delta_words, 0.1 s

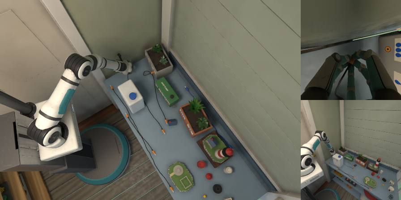R -216 1413 744, 19 90 40, 85 5 -52, 9, tips 0 -13 146, 20 -6 145, 8 10 146, -7 10 145, -11 -5 145. Base. Camera 1474, -4 95 32, 100 4 0

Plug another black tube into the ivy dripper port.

R right 5 up 2 near 5 tipaway 0 close 9t500513492i486505492m489485488r509486489l516506489 B500500500
